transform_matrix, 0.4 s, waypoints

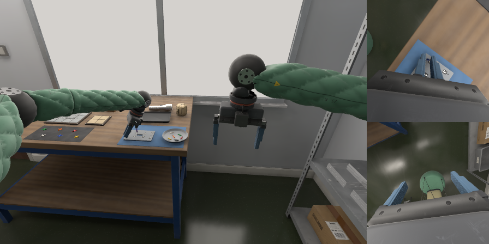R 640 -49 230, 0 0 -100, 0 -100 0, 110. L 910 470 31, -25 43 -87, 87 50 0, 13. Camera 156 19 548, 86 17 -47, 19 -98 0
right matrix: 1.000 0.000 -0.003 0.640 0.000 -1.000 -0.002 -0.049 -0.003 0.002 -1.000 0.230; gripper: 0.110
left matrix: -0.428 0.868 -0.252 0.910 0.752 0.497 0.433 0.470 0.501 -0.004 -0.865 0.031; gripper: 0.013

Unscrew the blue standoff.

right matrix: 1.000 0.000 -0.003 0.639 0.000 -1.000 -0.003 -0.049 -0.003 0.003 -1.000 0.231
left matrix: 0.357 0.912 0.203 0.907 0.789 -0.410 0.458 0.471 0.501 -0.003 -0.866 0.032
